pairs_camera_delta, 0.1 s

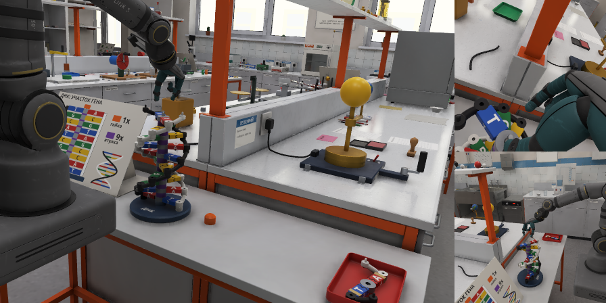R -165 -147 1046, -35 80 49, 70 -12 70, 26, tips 13 13 105, 13 65 105, 5 37 58. Base. Camera 487, 7 -96 -27

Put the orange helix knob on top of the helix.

position x=+42 y=-13 z=-18 rotation rx=-0.9 ry=+0.1 rz=-0.5 grip=+1 thumb thumb_x=+0 thumb_y=+0 thumb_z=+0 index index_x=+0 index_y=+0 index_z=+0 middle middle_x=+0 middle_y=+0 middle_z=+4 | base forward=+0 left=+0 turn_left=+0.0
